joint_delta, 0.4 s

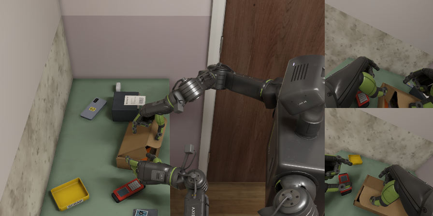R joints 70 35 -55 118 44 -89 75, 510 -69 913, 17 30 -94, 99 -5 16, 42, tips 14 7 124, 15 86 125, 6 43 74, -10 40 67, -21 39 60. L joints 61 41 -75 130 -7 -71 140, 512 38 913, 58 -72 -38, -81 -53 -26, 37, tips 15 -11 125, 15 -83 126, 6 -43 75, -10 -40 66, -21 -39 60. Torso joints 262. Base. Camera 262 917 2001, 14 -71 -69, -98 -19 0

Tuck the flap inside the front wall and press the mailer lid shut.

R500500500501499500500501t499500500i500500500m500500500r500500500l500500500 L662436483277822683292492t500495500i500508500m500500499r500500500l501500500 B500500500
